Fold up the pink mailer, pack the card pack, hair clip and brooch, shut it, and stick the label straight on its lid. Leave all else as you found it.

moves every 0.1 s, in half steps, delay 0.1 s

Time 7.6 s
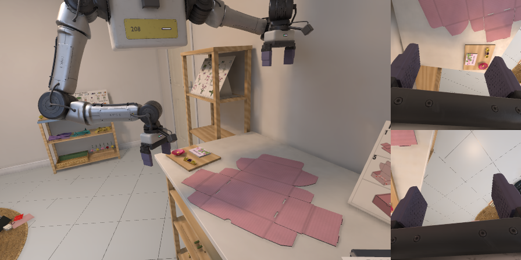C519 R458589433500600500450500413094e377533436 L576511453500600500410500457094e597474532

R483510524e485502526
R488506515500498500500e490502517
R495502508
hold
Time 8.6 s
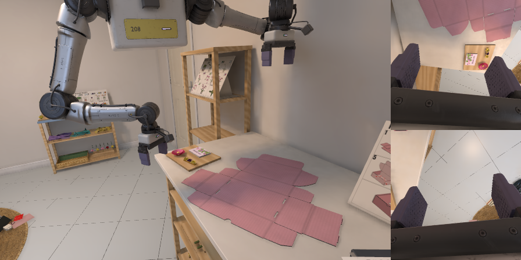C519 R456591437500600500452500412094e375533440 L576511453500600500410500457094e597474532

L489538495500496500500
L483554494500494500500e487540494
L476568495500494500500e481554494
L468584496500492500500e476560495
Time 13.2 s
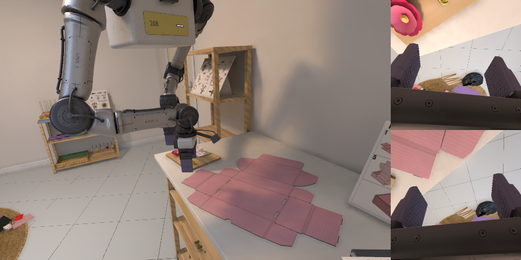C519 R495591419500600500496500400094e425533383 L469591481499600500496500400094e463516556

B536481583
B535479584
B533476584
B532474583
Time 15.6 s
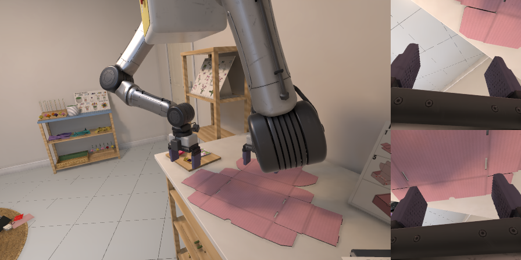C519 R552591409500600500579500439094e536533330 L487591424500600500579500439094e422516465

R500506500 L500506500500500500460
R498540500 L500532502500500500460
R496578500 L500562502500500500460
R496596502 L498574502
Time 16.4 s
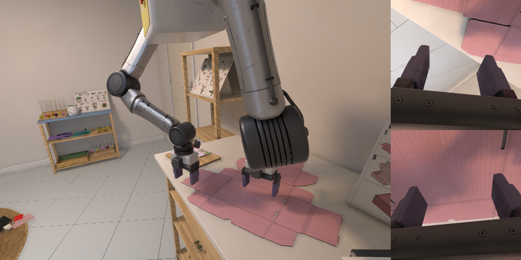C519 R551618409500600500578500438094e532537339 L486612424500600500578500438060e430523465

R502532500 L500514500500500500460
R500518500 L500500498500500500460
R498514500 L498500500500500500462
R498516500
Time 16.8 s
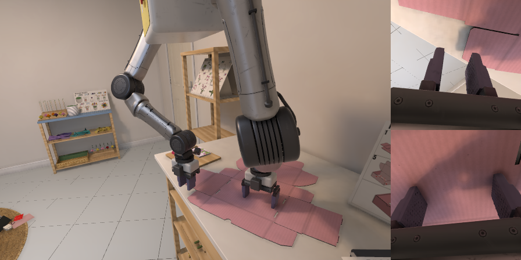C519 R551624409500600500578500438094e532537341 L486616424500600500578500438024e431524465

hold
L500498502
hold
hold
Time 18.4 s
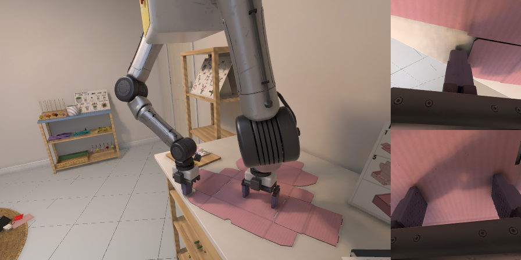C519 R551624409500600500578500438094e532537341 L486624425500600500578500438000e436526464

L513500491
L509492493
L504482498
L507470495
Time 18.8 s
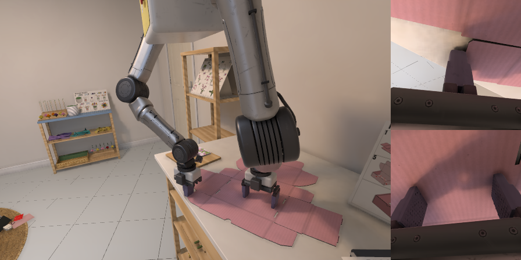C519 R551624409500600500578500438094e532537341 L487623424499600501578501438000e436527462

L511462491498500498500
L522450482e490494501
L535444472497500494500
L555450456491500489500
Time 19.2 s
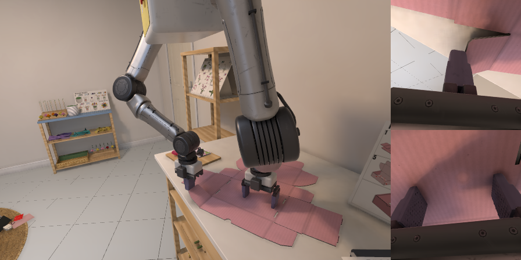C519 R551624409500600500578500438094e532537341 L491613421500600500578500438000e433525462

L573464442488500485500
L586494431484500482500
L584528433484500482500
L562560451488500485500
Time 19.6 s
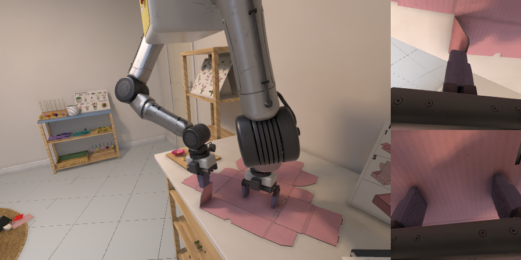C519 R551624409500600500578500438094e532537341 L507610408512599490577484438000e441528455

L548566463490500485500
L529556479493500491500e549518491
L513530491e530510499
L502476502502500502500e492496503
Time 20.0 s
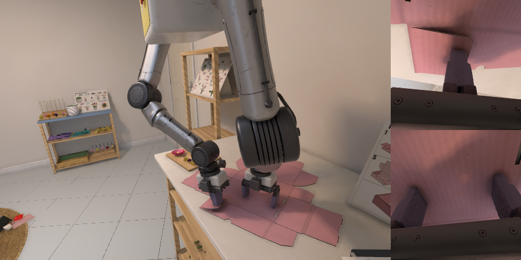C519 R551624409500600500578500438094e532537341 L514621402519597485576476439000e452532452

L495426511504500504500e461486506
L493410527505500507500e454484513
L497422548507500509500
L506458575507500509500
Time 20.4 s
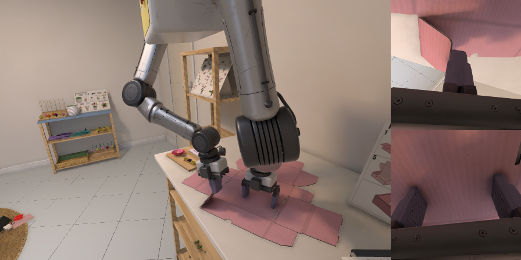C519 R551624409500600500578500438094e532537341 L514605407514598488577481439000e444529455

L509492598507500507500
L512508608507500507500
L514510606505500507500e509510565
L514512606505500507500e513510568
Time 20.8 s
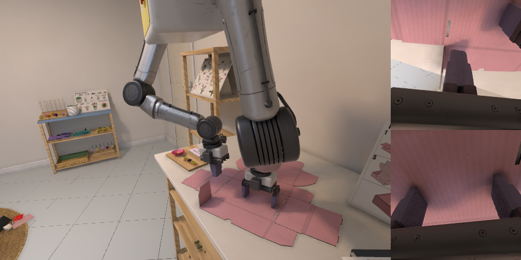C519 R551624409500600500578500438094e532537341 L516604428509599492578488438000e443531467

L514512608507500507500e511508564
L512512604505500507500e511506560
L512512604505500507500e513504560
L512512606505500507500e515502560
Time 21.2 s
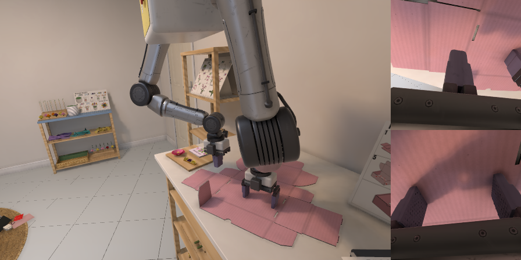C519 R551624409500600500578500438094e532537341 L519607451504600497578494438000e446532481

L513516600505500507500e518500556
L511540584506500505500
L507560561504500504500
L502544532
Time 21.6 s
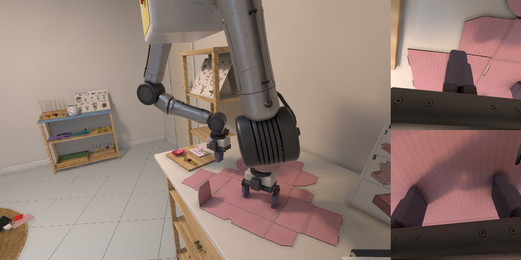C519 R551624409500600500578500438094e532537341 L521615468500600500578499437000e451533490

hold
L498500502
hold
L500504502
L500520502
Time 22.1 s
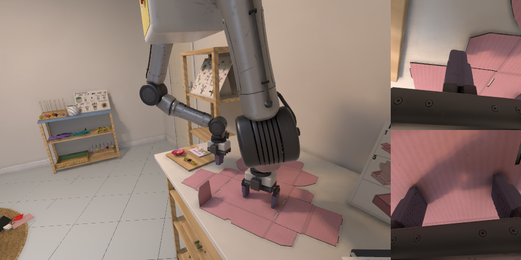C519 R551624409500600500578500438094e532537341 L522617470500600500578500438000e452533490

L500536502
L498534502
L500522500
L507510495
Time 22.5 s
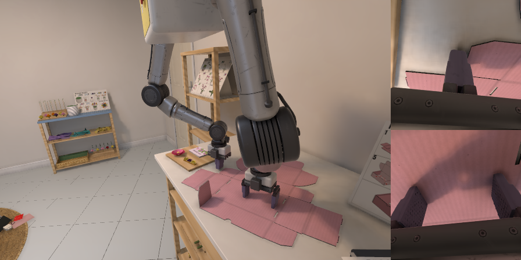C519 R551624409500600500578500438094e532537341 L522624470500600500578500438000e454535488

L513502491
L511492495
L504484498
L506472497
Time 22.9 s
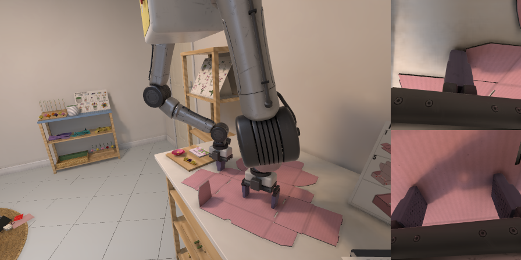C519 R551624409500600500578500438094e532537341 L523623469499600500578500438000e455535487

L513462493
L524450485
L537444472500500498500
L557448456e531512479
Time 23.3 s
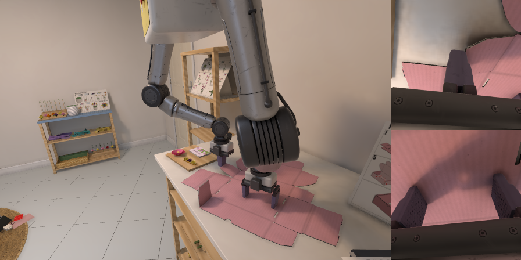C519 R551624409500600500578500438094e532537341 L526614467499600500578501438000e455535486

L573464442e554520468
L584496433
L582530437
L562562451
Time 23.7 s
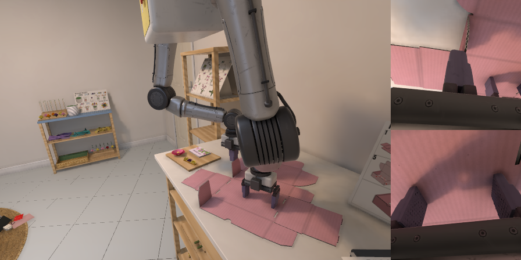C519 R551624409500600500578500438094e532537341 L541608454501600500578499438000e469539477

L542574468
L518566486
L509542493
L504518498
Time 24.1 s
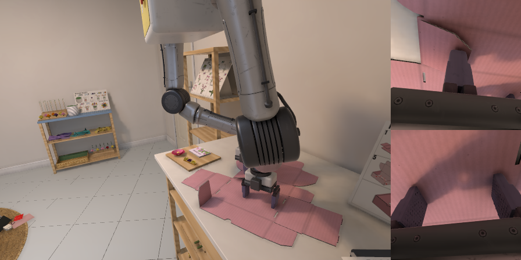C519 R551624409500600500578500438094e532537341 L550621447500600500578500438000e480541471

hold
hold
L498456502500526500500
L494410499500550500500e476498550
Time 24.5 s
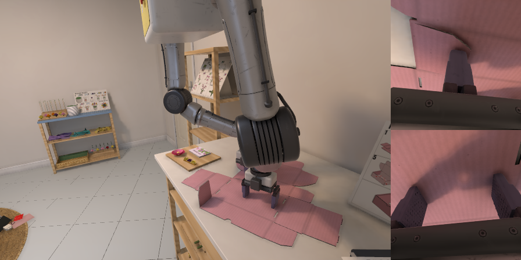C519 R551624409500600500578500438094e532537341 L550621447500600500577500436000e479541473

L487410492500560500500
R500510500 L482438482500562500540
R508472499 L477470469500562500540
R525434497500500500460 L474492463500562502540
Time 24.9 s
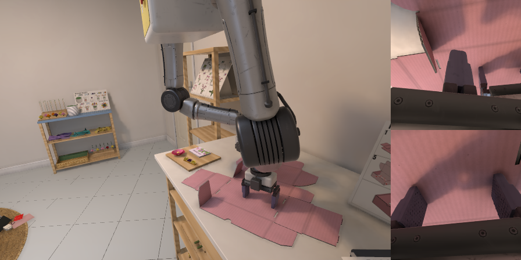C519 R551624409500600500578500438094e533537340 L547604444501600500542500409000e477540482

R561436493500500500460 L475502455500562502540
R596464489500500500460 L477506453500562500540
R612484490e566484505 L475506457500560500540
R614492489 L473508457500560500540
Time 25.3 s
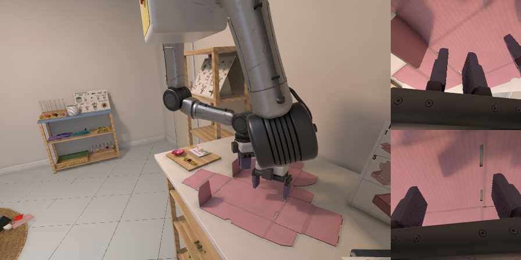C519 R566613408500600500578500438091e543534338 L542605434500600500496500400033e480540484

R614494487500500500460 L475512457500560500540
R612496488500500500460 L478516461500560502540
R600514491500500500460 L484528466498560502539
R585528493500500500460 L485544472498560500500
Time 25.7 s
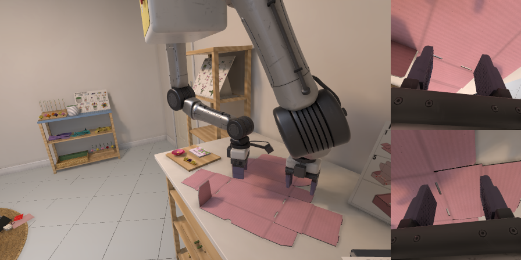C519 R591612406500600500578500438055e555531343 L537608426500600500453500412069e485540485

R547522495500500500460 L490564483500560500500
R514508498500500498460 L497576492500556500500
L500560496500534500500
L500532500500512500500
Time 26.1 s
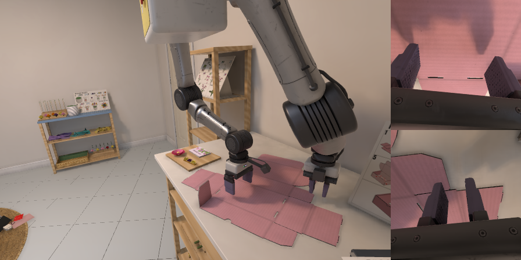C519 R599616405500600500578500438019e558530346 L535622422500600500421501439094e493540482

L498518502
L500516500
L500516500
L500516500500498500500
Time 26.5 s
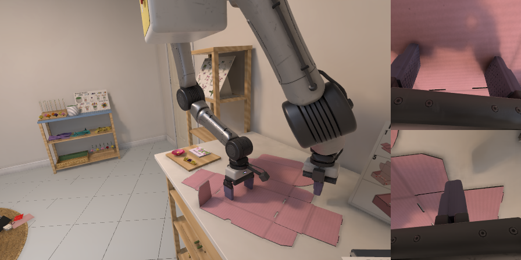C519 R599616405500600500578500438000e558530347 L535624422500600500419500441094e493540481

hold
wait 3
R502500496
hold
hold
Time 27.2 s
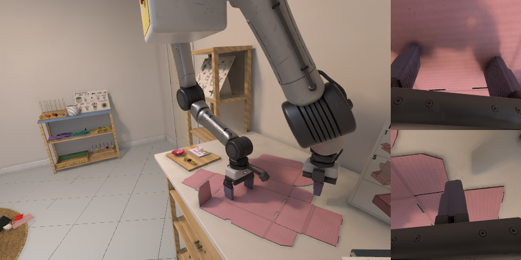C519 R599616405500600500578500438000e558530347 L535624422500600500419500441094e493540481

hold
R502524498
R504548498
R502544498
R500524498
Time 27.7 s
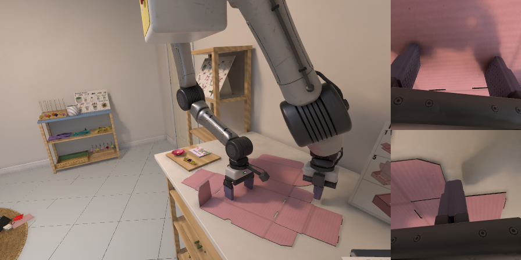C519 R600623405500600500578500438000e558531352 L535624422500600500419500441094e493540481

R494510503
R489502511
R491492507
R494482503
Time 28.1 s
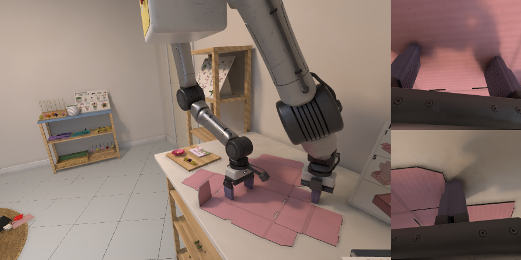C519 R599624406500600500578500438000e557531353 L535624422500600500419500441094e493540481

R491472505
R487464509
R476452517
R463446528
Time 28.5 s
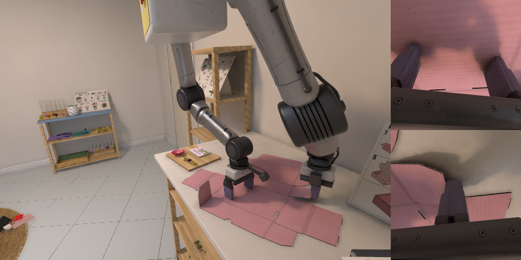C519 R598618407501600499578499438000e556531348 L535624422500600500419500441094e493540481

R443452544
R425468558e479510506
R412498569
R416528565
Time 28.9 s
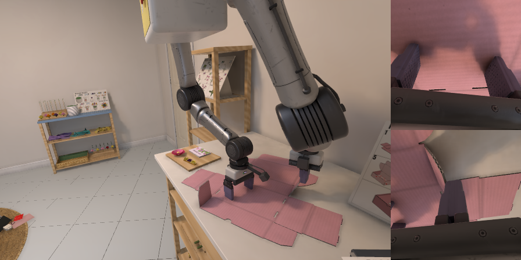C519 R585608417501600500578499438000e552533349 L535624422500600500419500441094e493540481

R434548551
R450560537
R469554523
R485530508
